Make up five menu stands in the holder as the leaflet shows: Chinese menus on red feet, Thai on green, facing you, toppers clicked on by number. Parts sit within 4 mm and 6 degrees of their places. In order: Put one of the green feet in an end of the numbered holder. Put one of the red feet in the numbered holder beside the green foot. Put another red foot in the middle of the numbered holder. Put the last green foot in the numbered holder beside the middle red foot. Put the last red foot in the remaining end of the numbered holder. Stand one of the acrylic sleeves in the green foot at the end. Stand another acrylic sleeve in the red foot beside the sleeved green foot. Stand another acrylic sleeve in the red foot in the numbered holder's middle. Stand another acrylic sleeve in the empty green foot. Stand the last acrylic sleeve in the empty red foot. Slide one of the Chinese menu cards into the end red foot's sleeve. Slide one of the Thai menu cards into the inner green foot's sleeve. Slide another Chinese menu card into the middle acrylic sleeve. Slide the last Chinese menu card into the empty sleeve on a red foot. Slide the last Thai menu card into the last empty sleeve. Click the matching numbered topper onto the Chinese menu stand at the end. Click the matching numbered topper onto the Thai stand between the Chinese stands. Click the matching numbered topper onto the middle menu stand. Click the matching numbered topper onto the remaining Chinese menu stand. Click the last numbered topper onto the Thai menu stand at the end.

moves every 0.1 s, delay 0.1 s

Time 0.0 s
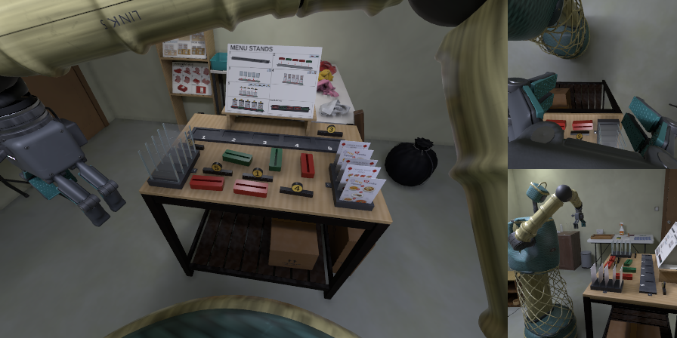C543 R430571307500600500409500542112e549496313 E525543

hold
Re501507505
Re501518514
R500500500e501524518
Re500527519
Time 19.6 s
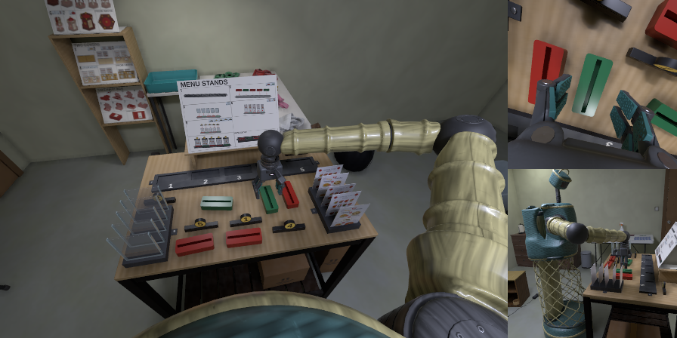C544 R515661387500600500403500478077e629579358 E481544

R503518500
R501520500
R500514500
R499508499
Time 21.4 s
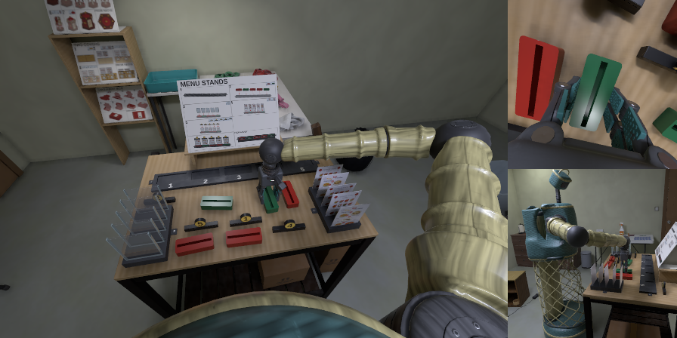C544 R516669387500600499403500478049e629582357 E481544

R504480506
R510482515500504500500
R516485523500509500500
R522490530500519500500
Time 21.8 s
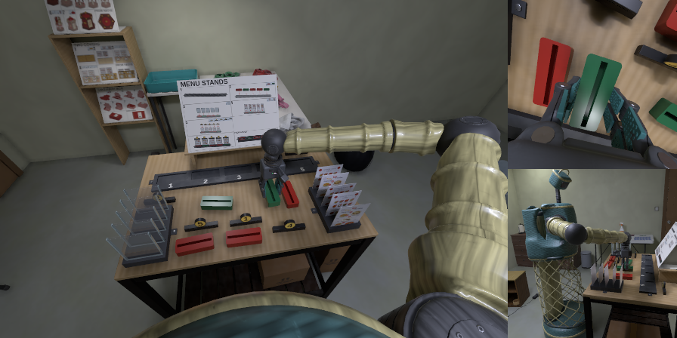C544 R519661390500600499402500480049e631579356 E481544

R525495535501529500500
R523498533501534499500
R521499528500535499500
R519498526500535500500
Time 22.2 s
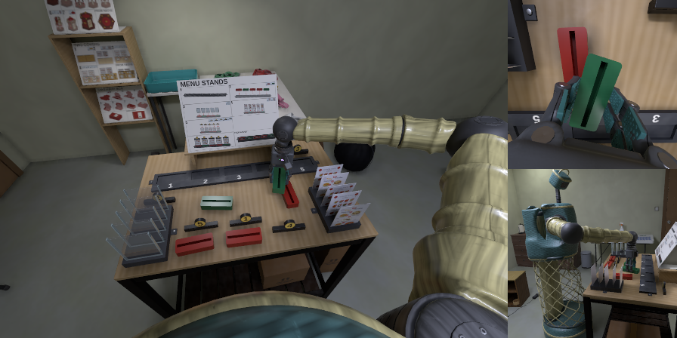C544 R529658404500600499402500519049e634577353 E481544

R518498525501534500500
R518498524501534499500
R518498525500535499500
R518498526500534500500
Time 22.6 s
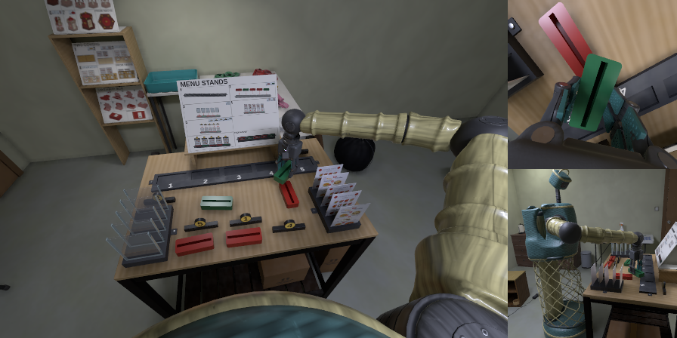C544 R538658416500600500426500567049e636576352 E481544

R519498526501531500500
R520498528501528499500
R521498529501524499500
R519500527501517500500
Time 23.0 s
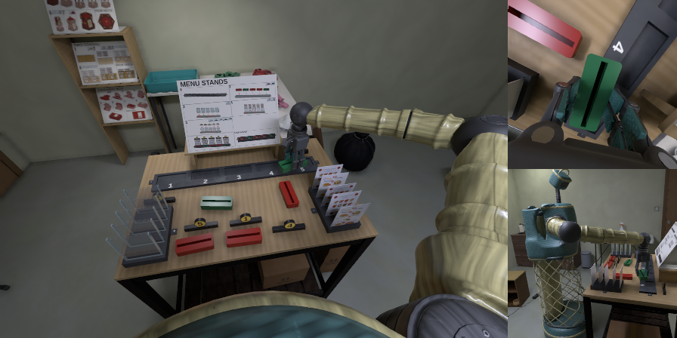C544 R545657426499600500461500592049e636575352 E481544

R518501525501509500500
R515504521500503500500
R511507517
R506511509
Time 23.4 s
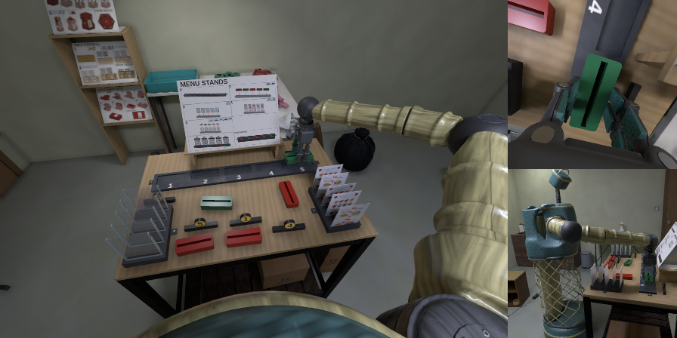C544 R554658438499600500483500598049e634576353 E481544

R502512503501500499500
R501508500
R499504499
hold
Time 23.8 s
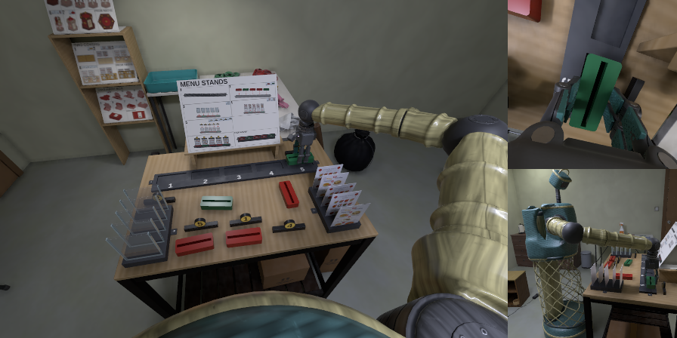C544 R557663442500600500483500599049e633577354 E481544

hold
hold
R504499499
R508500499
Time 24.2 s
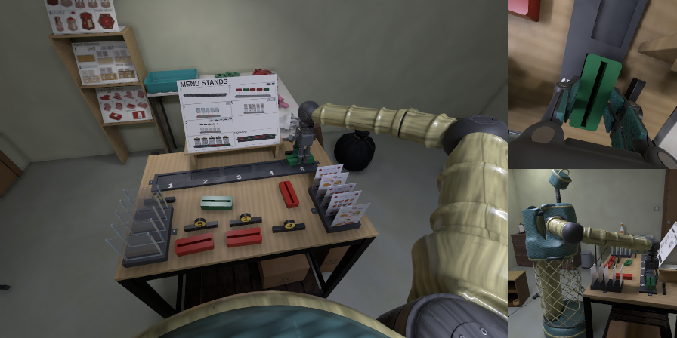C544 R556664442500600500483500598049e633577354 E481544

R507500499
R505499499500501500500
hold
hold
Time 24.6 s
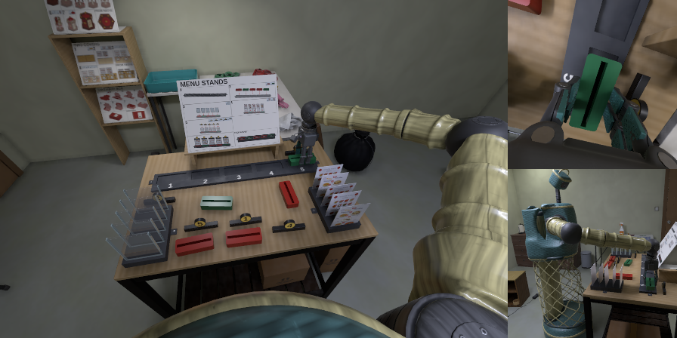C544 R559664442500600500483500599049e634577353 E481544

hold
hold
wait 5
R498498500506499499500
R497497499510499499500
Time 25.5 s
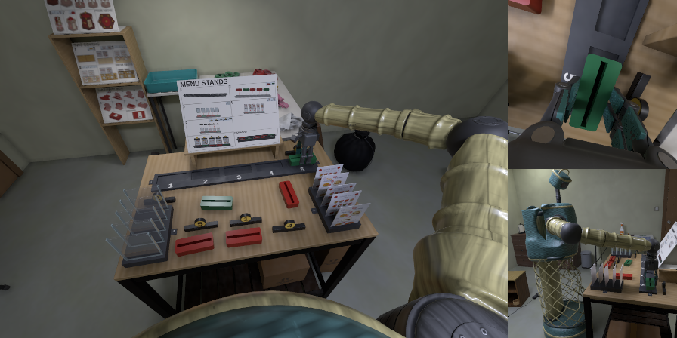C544 R560664442500600501483499599049e635577353 E481544

R497500498508500499500
R498504498
R497505498501500500500
R497503496
